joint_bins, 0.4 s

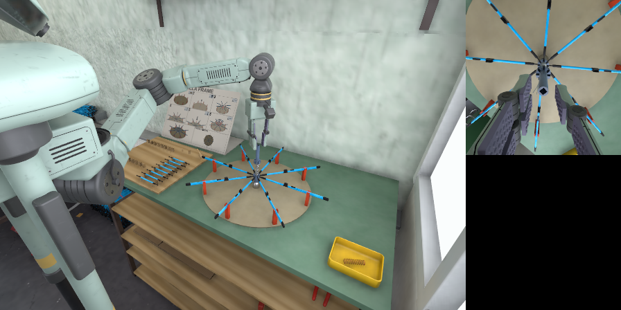R joints -27 111 78 94 68 100 58, 682 -206 198, 0 0 -100, 77 -64 0, 28. Torso joints 598. Base. Camera 25 -530 562, 73 48 -50, 54 -84 -1

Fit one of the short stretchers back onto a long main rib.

95 125 116 144 121 128 119 30 128 128 128 128
